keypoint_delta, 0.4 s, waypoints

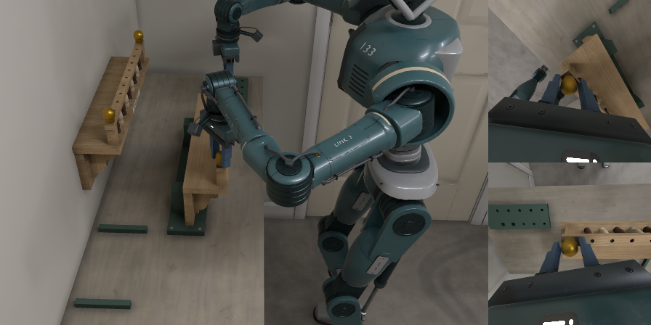R -33 851 1420, 0 100 1, 18 1 -98, 36. L -42 851 1028, 0 100 0, -59 0 80, 36. Base. Camera 1094, 1 64 77, 100 -2 0

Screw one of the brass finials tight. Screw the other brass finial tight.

R500500500506501464493500535 L500500499522500473479501531 B500500500
